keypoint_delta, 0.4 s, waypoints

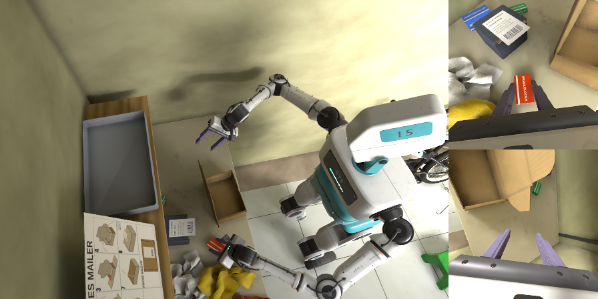R -60 1259 698, -56 82 -12, -83 -55 13, 70. L -10 1435 280, -47 83 31, 55 0 84, 45. Base. Camera 2235, 2 88 47, 100 -2 0

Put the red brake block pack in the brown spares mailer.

R500500500499500501499500500 L504481498498499498503499505 B500500500
